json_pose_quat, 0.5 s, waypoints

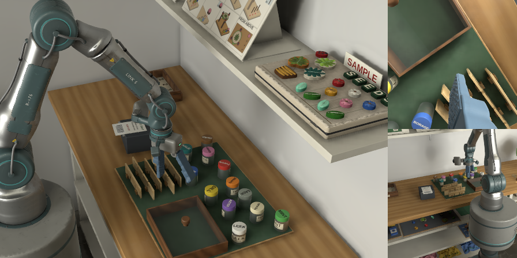R 339 -296 140, 0 0 -100, 0 100 0, 90. Base. Camera -811 -1006 1201, 74 39 -56, 47 -88 1
{"arm": {"position": [0.339, -0.296, 0.140], "rotation": [0.001, 0.000, -1.000, -0.001], "gripper": 0.090}, "base": [0.000, 0.000, 0.000]}

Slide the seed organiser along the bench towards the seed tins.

{"arm": {"position": [0.452, -0.227, 0.135], "rotation": [0.026, 0.271, -0.959, 0.074], "gripper": 0.036}}
